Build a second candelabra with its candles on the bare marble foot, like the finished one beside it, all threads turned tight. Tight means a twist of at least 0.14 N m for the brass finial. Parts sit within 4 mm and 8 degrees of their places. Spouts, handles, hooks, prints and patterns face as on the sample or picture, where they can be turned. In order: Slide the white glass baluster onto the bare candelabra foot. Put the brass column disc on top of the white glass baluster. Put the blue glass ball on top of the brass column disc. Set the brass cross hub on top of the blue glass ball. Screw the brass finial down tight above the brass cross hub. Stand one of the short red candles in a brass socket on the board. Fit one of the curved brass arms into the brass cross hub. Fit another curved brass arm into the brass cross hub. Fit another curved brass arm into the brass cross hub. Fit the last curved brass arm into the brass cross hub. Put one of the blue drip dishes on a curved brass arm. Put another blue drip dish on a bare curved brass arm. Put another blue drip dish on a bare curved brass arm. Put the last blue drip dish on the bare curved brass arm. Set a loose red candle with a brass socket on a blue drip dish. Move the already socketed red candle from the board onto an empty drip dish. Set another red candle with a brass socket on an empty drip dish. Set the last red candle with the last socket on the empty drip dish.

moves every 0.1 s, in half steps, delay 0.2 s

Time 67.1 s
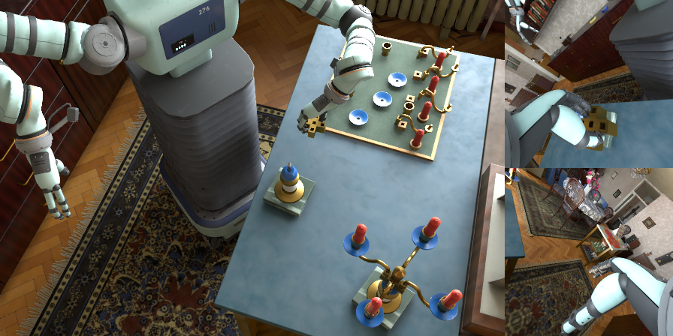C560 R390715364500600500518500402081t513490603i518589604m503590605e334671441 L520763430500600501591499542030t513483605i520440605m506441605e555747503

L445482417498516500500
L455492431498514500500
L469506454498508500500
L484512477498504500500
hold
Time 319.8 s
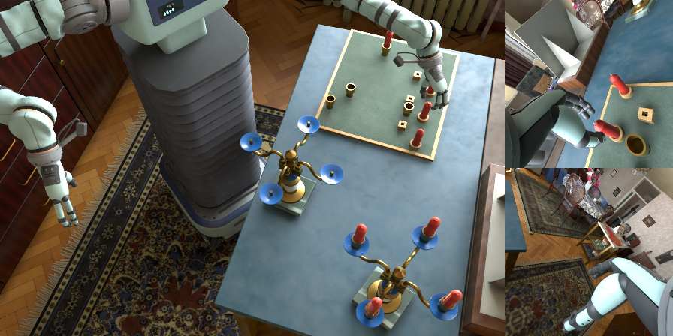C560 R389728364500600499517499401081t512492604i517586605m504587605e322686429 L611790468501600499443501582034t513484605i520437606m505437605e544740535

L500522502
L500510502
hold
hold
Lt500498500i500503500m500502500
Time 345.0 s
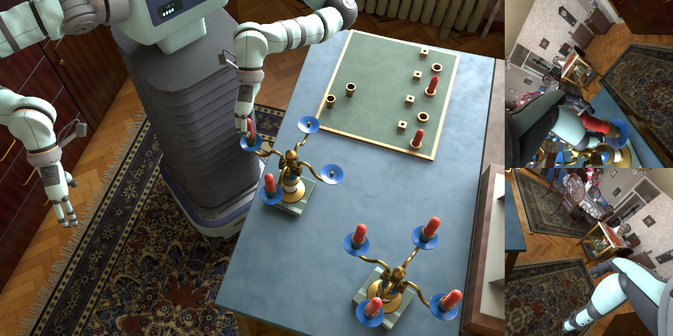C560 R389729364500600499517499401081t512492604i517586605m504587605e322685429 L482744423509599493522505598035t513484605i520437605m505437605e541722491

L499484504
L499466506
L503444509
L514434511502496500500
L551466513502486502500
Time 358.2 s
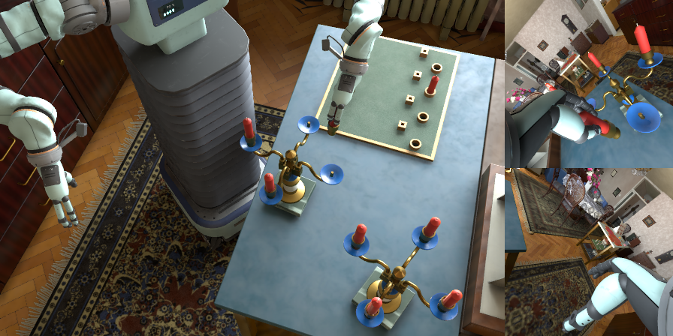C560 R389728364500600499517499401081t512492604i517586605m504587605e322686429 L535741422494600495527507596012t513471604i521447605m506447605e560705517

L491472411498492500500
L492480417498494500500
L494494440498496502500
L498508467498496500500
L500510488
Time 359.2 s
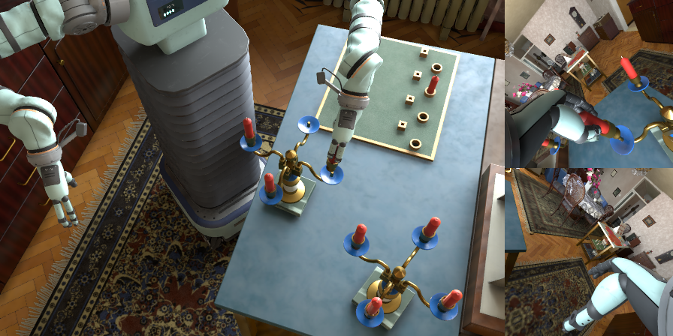C560 R389728364500600499517499401081t512492604i517586605m504587605e322686429 L533736397493600494521507598012t513471604i521447605m506447605e552702494

L502510502
L504518503500500498500
L506522503
L506520503500500498500
L502516502
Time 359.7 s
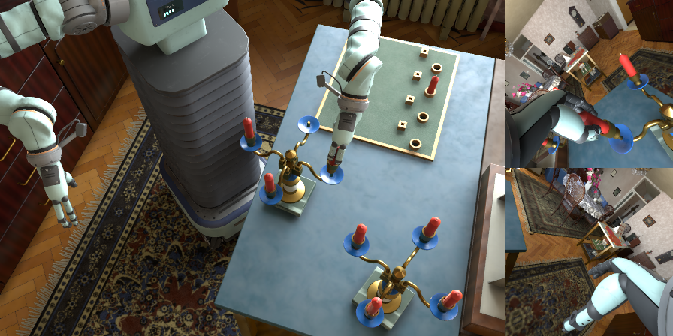C560 R389729364500600499517499401081t512492604i517586605m504587605e322686429 L533739396494600495521506598012t513471604i521447605m506447605e551704494

L500514502
L500514502
L499516504
L499516504
L499514504
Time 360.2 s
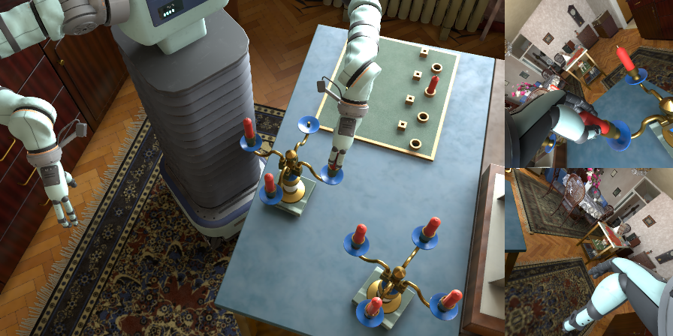C560 R389729364500600499517499401081t512492604i517586605m504587605e322686429 L534743396495600495521506598012t513471604i521447605m506447605e551706494

L499510504
hold
hold
L502500502
hold
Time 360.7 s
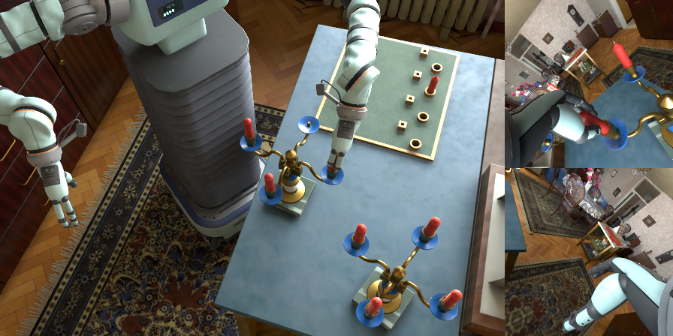C560 R389729364500600499517499401081t512492604i517586605m504587605e322686429 L533745396495600495521506598012t513471604i521447605m506447605e551707494

Lt502485495i498507498m499507497
Lt499500500i500501500m500501500
Lt500501500i500499500m500499500
Lt500501500i500498500m500498500
Lt500501500i500498500m500498500
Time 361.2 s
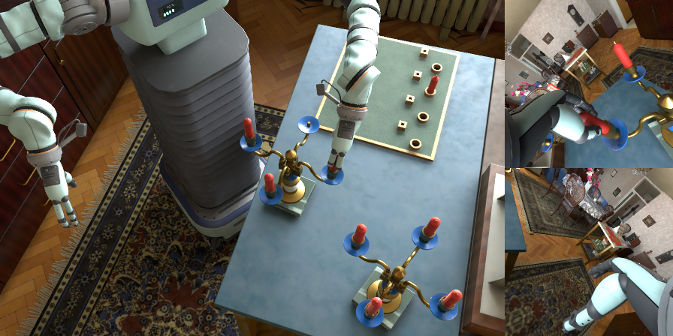C560 R389729364500600499517499401081t512492604i517586605m504587605e322686429 L533745396495600495521506598015t513474605i522446605m505446606e550707494

Lt500502500i500497500m500497500
Lt500510500i500491500m500491500
Lt500510500i499491500
Li499495500m500496500
hold
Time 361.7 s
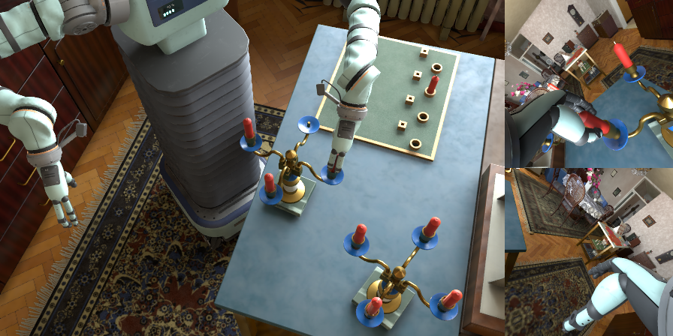C560 R389729364500600499517499401081t512492604i517586605m504587605e322686429 L534745396495600495521506598031t513481605i521438605m505438606e550707494

Li499501500
hold
L499492504
L501476504
L503452505
L503426507
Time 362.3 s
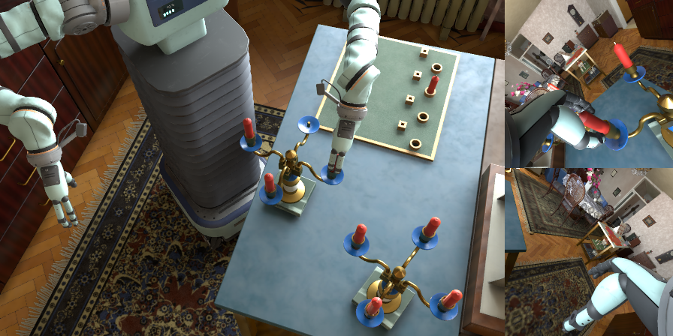C560 R389729364500600499517499401081t512492604i517586605m504587605e322686429 L533743396495600495521506598035t512484605i520437605m505437606e551706494

L518428523500494500500
L542454550500482498500
L561484570500474498500
L567514579502470500500
L567532579502470500500
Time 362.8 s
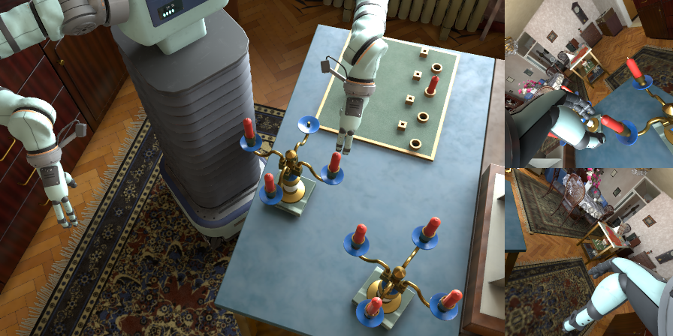C560 R389729364500600500517500401081t512492604i517586605m504587605e322686429 L540728403496600494512506599035t512484605i520437605m505437606e558697503

L566540574502470500500
L565544572502472500500
L563544572502472500500
L563544572502472498500
L565544572502472498500
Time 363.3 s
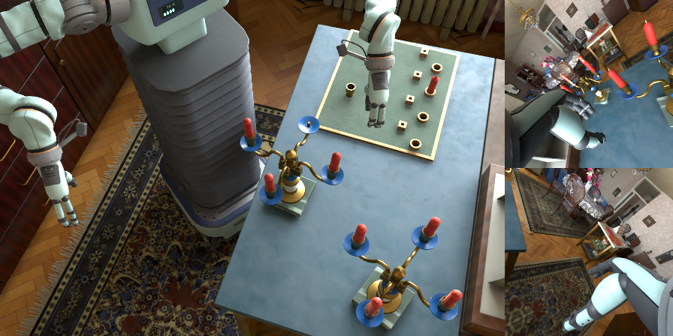C560 R389728364500600499517499401081t512492604i517586605m504587605e322686429 L558737424498600494483505598035t512484605i520437605m505437606e563699525

L563544572502470500500
L563544572502470500500
L563546572502472500500e497488550
L563546572502472500500
L565546572502472498500
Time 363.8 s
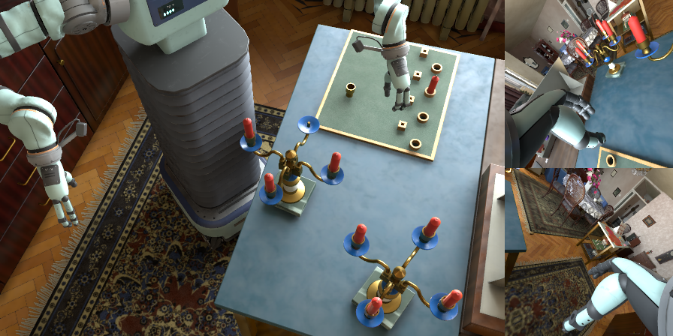C560 R389728364500600499517499401081t512492604i517586605m504587605e322686429 L576749443499600496457503590035t512484605i520437605m505437606e562698541

L563546572504472499500
L563544572502472500500
L565544572502470500500
L563544572502470500500
L563544572502472498500
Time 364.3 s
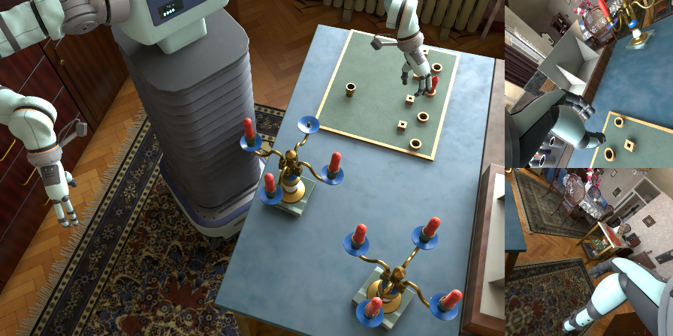C560 R389728364500600499517499401081t512492604i517586605m504587605e322686429 L594761463499600497434502575035t512484605i520437605m505437606e561698551

L561546571502472498500
L561548570502472500500
L559550567502472500500
L556552565502474500500
L542548550500480498500
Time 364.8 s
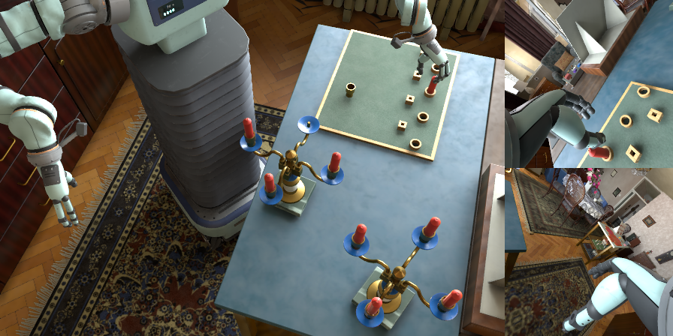C560 R389728365500600499517499401081t512492604i517586605m504587605e322686429 L611774482499600499416500555035t512484605i520437605m505437606e559702555

L525540531500488498500
L514528515502494500500
hold
hold
hold
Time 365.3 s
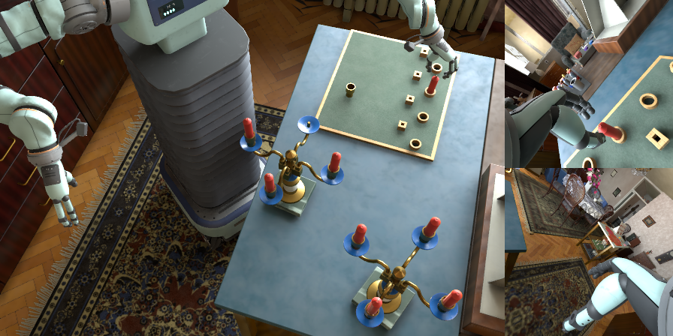C560 R389728365500600499517499401081t512492604i517586605m504587605e323686429 L620784492499600500410499543035t512484605i520437605m505437606e558707553

hold
hold
L498502502
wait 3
L498500500e492510511
Le488530512
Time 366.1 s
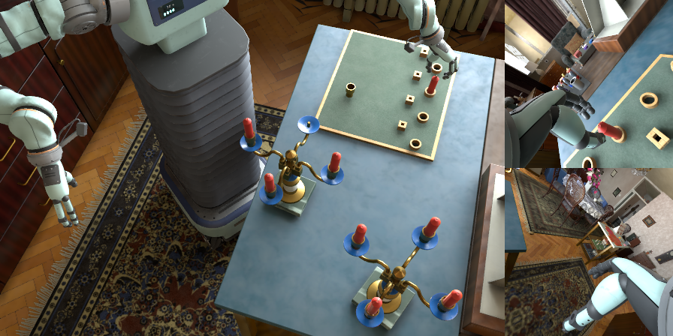C560 R389728364500600499517499401081t512492604i517586605m504587605e323686429 L620784492499600500410499543035t512484605i520437605m505437606e558707553

Le481542515
Le478550512
Le476552508
Le473554501
L500502500498500498500e470558495
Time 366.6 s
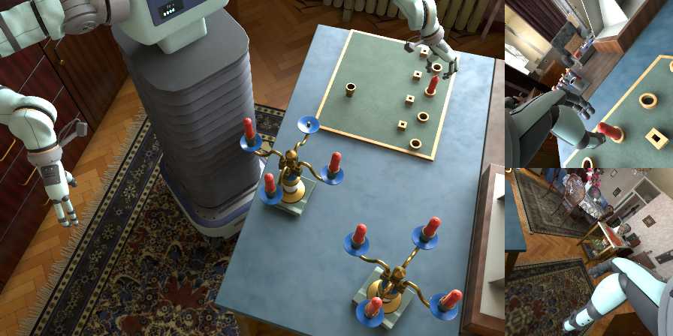C560 R389728365500600499517499401081t512492604i517586605m504587605e322686429 L620784492499600500410499543035t512484605i520437605m505437606e553720556

Le470558489
L500502502e469558482
L499502504e476540484
hold
hold
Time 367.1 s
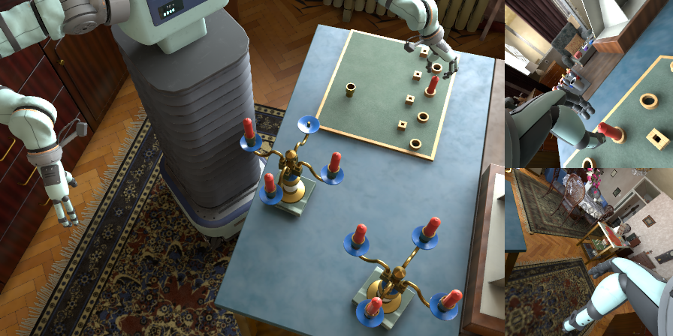C560 R389728364500600499517499401081t512492604i517586605m504587605e323686429 L620784492499600499410500543035t512484605i520437605m505437606e545735552

hold
hold
L500518500500498498500
L500536500
L500546502500500498500
L500550502
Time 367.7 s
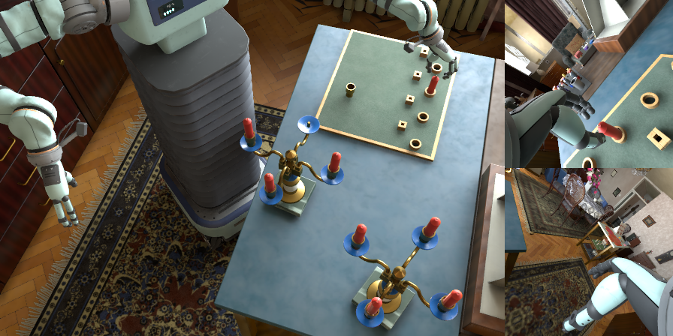C560 R389728365500600499517499401081t512492604i517586605m504587605e323686429 L620787492500600500409500542035t512484605i520437605m505437606e544736551

L500544502
L500530502
L500516502
hold
hold
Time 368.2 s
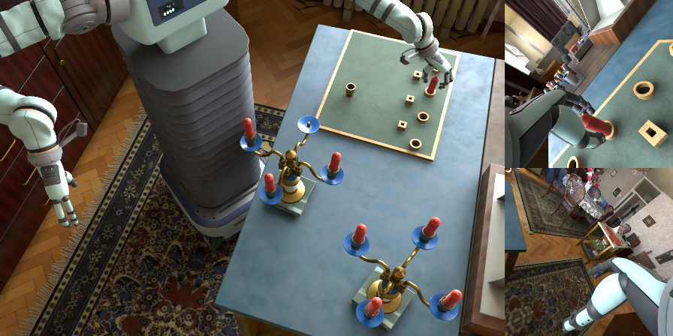C560 R389728364500600499517499401081t512492604i517586605m504587605e323686429 L620797492501600500410501543035t512484605i520437605m505437606e543739548

hold
Lt500494500i500505500m500506500
hold
Li500505500m500506500
Lt500495500i500505500m500506500
Lt500495500i500505500m500506500
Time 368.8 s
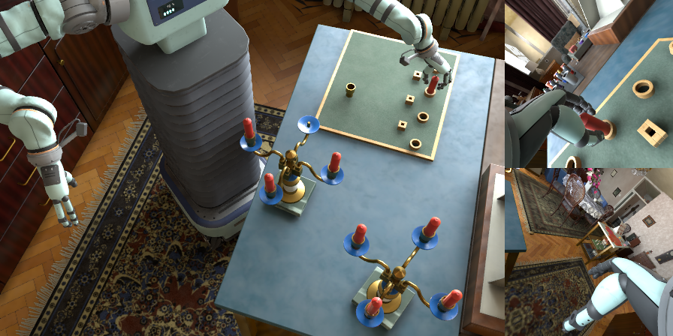C560 R389728364500600499517499401081t512492604i517586605m504587605e323686429 L620797492501600500410501543024t513479605i520442605m505443606e543739548

Li500505500m500506500
Lt500495500i500506500m500506500
Lt500500499i500506500m500501499
Lt500497500i500501500m500502499
Lt501486496i499505498m500507497
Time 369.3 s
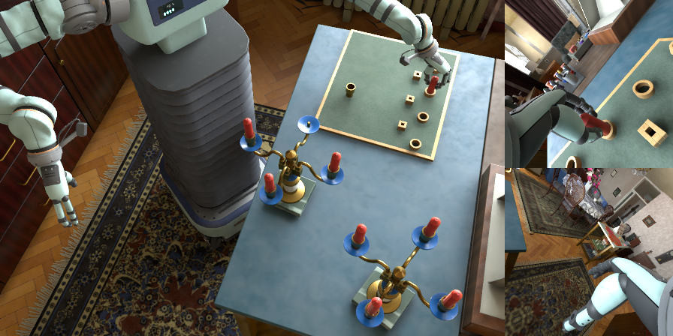C560 R389728364500600499517499401081t512492604i517586605m504587605e323686429 L620797492501600500410501543016t513477605i520448606m505448606e543739548

Lt502475491i498509496m499512495
hold
Li498510496m499512495
Lt502479492i498511496
L500492500
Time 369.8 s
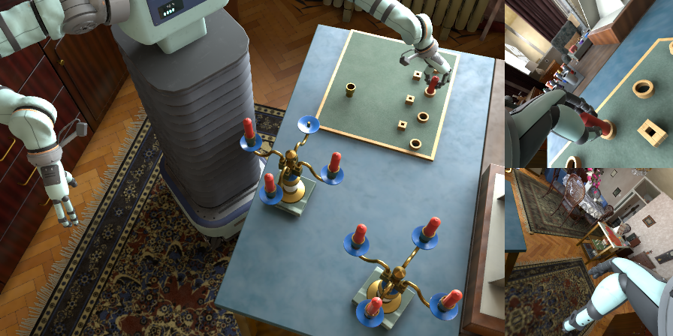C560 R389728364500600499517499401081t512492604i517586605m504587605e323686429 L620797492501600500410501543013t513474604i520448605m505449606e543739548

L500476500
L494462501500502500500
L481450503500508500500
L463452504500518500500
L440466504500528500500t502476490i498513495m500513493
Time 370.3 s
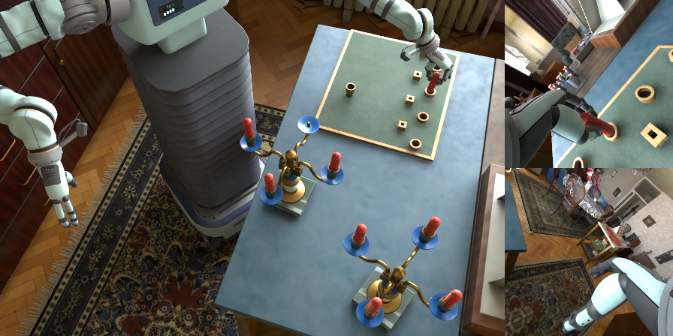C560 R389728364500600499517499401081t512492604i517586605m504587605e323686429 L618789492501600500411501545013t513474604i520448605m505449606e543737552

L428480504500534502500t502473489i498514495m500514493
L424486503500536502500t503471487i497515494m499516492
L424488503498536502500
L426490503498536502500
L424492503500536502500
